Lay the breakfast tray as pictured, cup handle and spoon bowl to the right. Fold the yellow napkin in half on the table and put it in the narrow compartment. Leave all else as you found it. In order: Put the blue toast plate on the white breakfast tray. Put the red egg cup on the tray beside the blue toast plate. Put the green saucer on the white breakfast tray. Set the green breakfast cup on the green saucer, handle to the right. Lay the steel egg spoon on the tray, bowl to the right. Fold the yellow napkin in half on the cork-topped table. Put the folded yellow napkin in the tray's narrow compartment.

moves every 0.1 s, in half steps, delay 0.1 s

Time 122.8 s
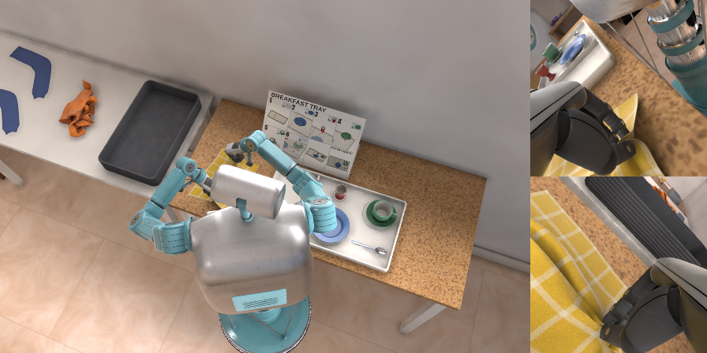C564 R447953497500600500406500535000t515532623i519544623m505544624e523914443 L427953451500600500406500535000t517461622i520446623m504456624e367913405

hold
hold
hold
R496472501 L496472501
R491444503500502500500 L491444503500502500500
R485428506500504500500 L485430506500504500500
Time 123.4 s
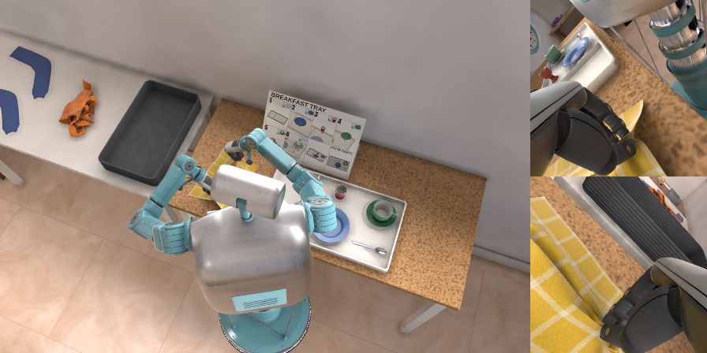C564 R447949497500600500406500535000t515532623i519544623m505544624e523913444 L427949451500600500406500535000t517461622i520446623m504456624e367912405

R482428509 L481428507
R471428513 L474430510498502501500
R462434514 L468434512
R461444515e467450527 L465444515
R471460513500502500500e481454524 L474460512e482470509
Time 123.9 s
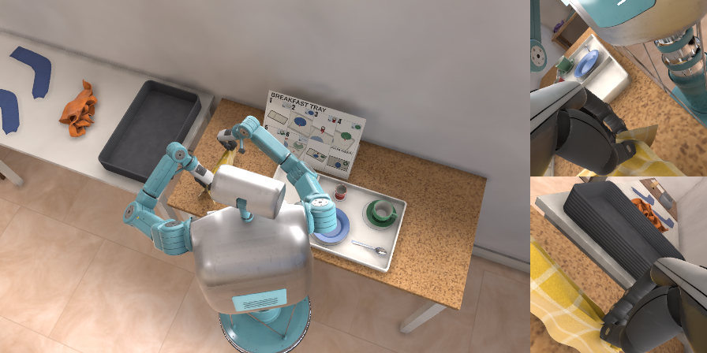C564 R440930499500600500407500537000t515532623i519544623m505544624e517904450 L421930453500600500407500537000t517461622i520446623m504456624e363904411

R503496501e512492508 L506498498e488484502
R538534486500500500500 L537534484e503510497
R554552478 L554550478
R556552477 L556552479
R554552478 L556552477
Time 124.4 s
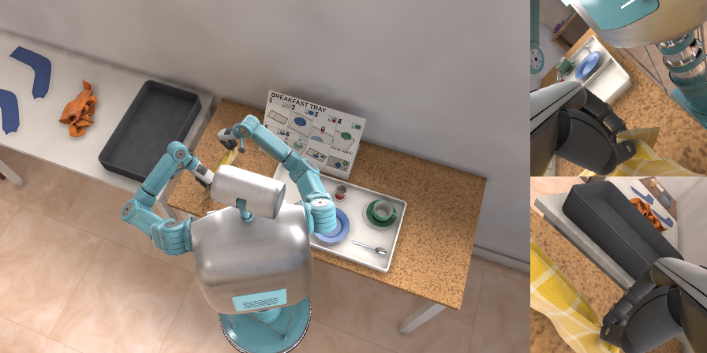C564 R443931498500600500407500537000t515532623i519544623m505544624e521904451 L424931452500600499407500537000t517461622i520446623m504456624e363903411

R554552478 L555552475
R556554477 L556552477
R556554477 L554552478
R554552478 L554552478
R553548481 L552550479
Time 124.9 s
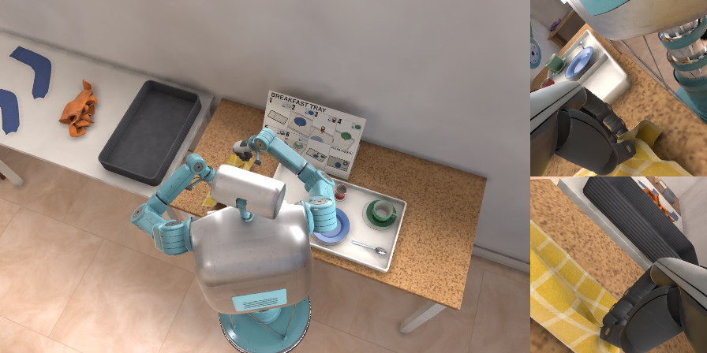C564 R458945492500600500407500537000t515532623i519544623m505544624e536914443 L439946446500600499407500537000t517461622i520446623m504456624e370912410

R545540483 L544540482
R538532486 L537532484
R532528488 L531526486
R528524490 L527522488
R518514491 L517514494
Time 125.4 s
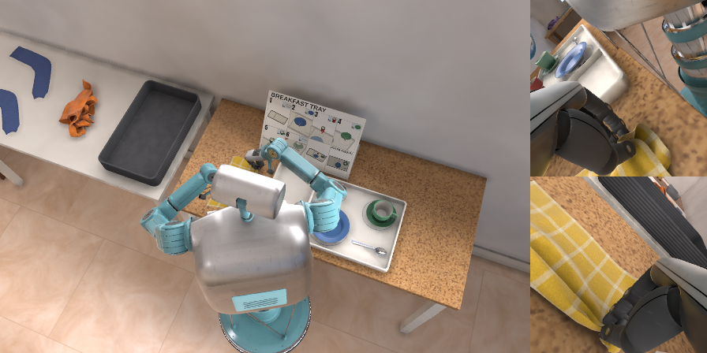C564 R470956488500600500407500537000t515532623i519544623m505544624e547918436 L451956441500600499407500537000t517461622i520446623m504456624e377917408

hold
L500500500
hold
hold
hold
R488474507 L487474505
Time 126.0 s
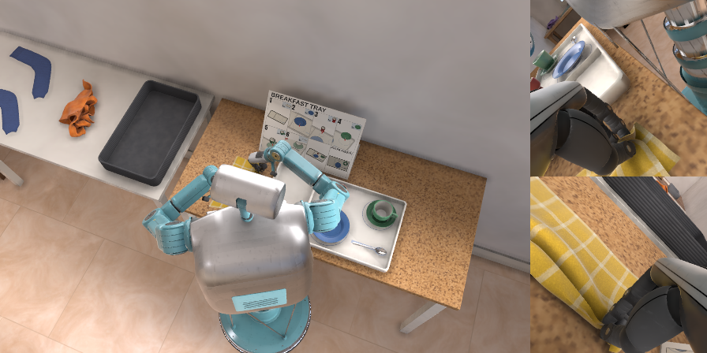C564 R472957487500600500407500537000t515532623i519544623m505544624e549919434 L453958440500600499407500537000t517461622i520446623m504456624e378918408

R474446512 L476446509
R469432514 L469432514
R466430512 L466430512
R466428512 L467428514
R464428513 L465430515
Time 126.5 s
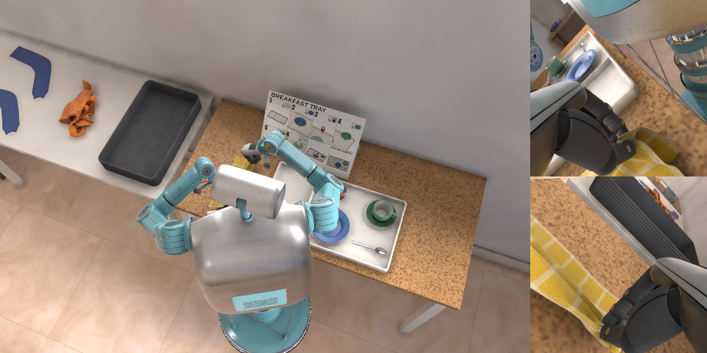C564 R465942490500600500407500537000t515532623i519544623m505544624e544915441 L446942443500600500407500537000t517461622i520446623m504456624e374913411

R458434518 L458436518
R451442522 L450444521
R441454524 L441454524
R435464526 L435464526
R431474527 L431474527500500500500
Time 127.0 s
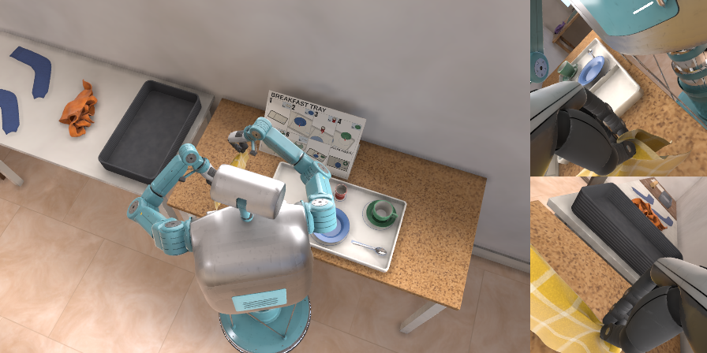C564 R450926496500600500407500537000t515532623i519544623m505544624e527904452 L431926449500600500407500537000t517461622i520446623m504456624e365903414

R429484528 L429484528
R431496527 L431496527
R433504527e442460511 L433506527
R435510526e447450513 L433510527
R439514525e450446510 L439514525
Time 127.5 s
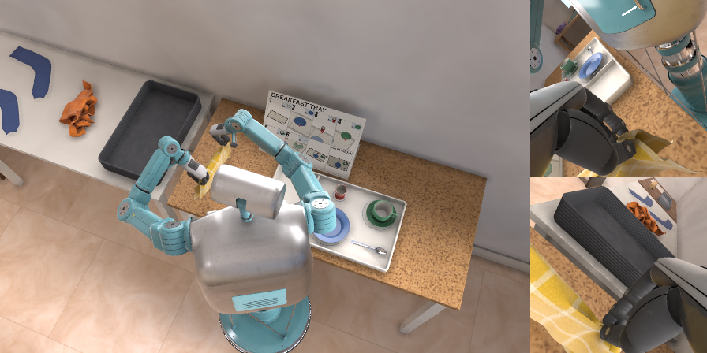C564 R433925502500600499407501537000t515532623i519544623m505544624e513896455 L414925456500600500407501537000t517461622i520446623m504456624e360899412

R463526516e472468504 L462528514
R491540505e501496502 L492542503
R518548496e532516505 L519548493
R534548489e551526505 L534548488
R545544483 L543542484
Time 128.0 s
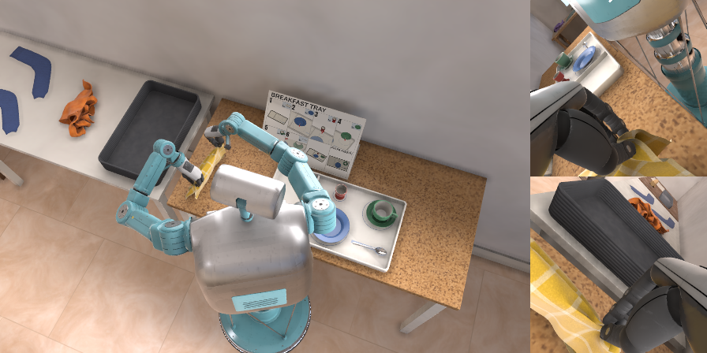C564 R429934504500600500407500537000t515532623i519544623m505544624e509890456 L410935458500600499407500537000t517461622i520446623m504456624e359900409

R550540479 L550538479
R554536478 L553534476
R556534477 L556532477
R556532477 L554532478
R554530478 L554530478
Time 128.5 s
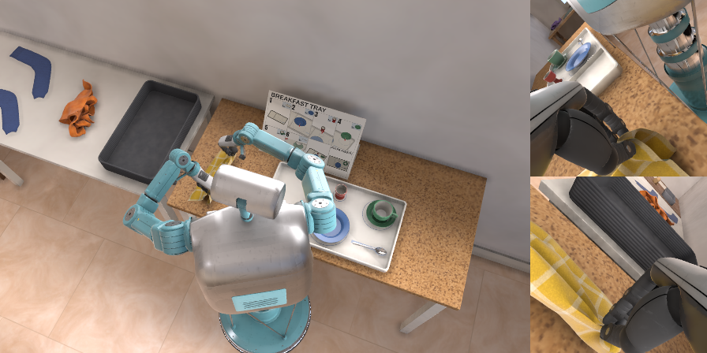C564 R444945498500600500407500537000t515532623i519544623m505544624e529901454 L425945452500600500407500537000t517461622i520446623m504456624e365908407

R554528478e552528479 L554528478
R554526478 L554526478
R554526480 L554526478
R553526481 L552526479
R548524480 L548522480
